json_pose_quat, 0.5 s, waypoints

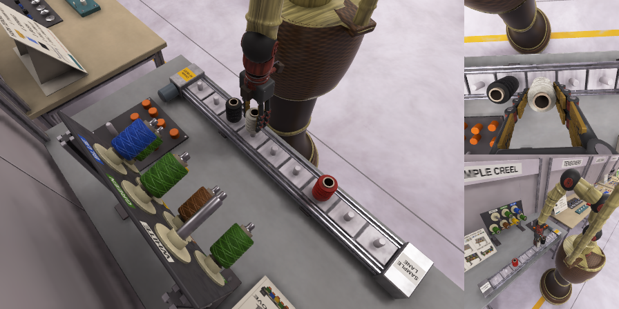R 351 258 137, 0 0 -100, -30 95 0, 54. Base. Camera 617 723 820, -19 -47 -86, -91 41 -2
{"arm": {"position": [0.351, 0.258, 0.137], "rotation": [0.001, 0.153, -0.988, 0.000], "gripper": 0.054}, "base": [0.000, 0.000, 0.000]}

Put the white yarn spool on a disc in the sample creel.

{"arm": {"position": [0.401, 0.363, 0.263], "rotation": [-0.245, 0.236, -0.932, -0.125], "gripper": 0.041}}
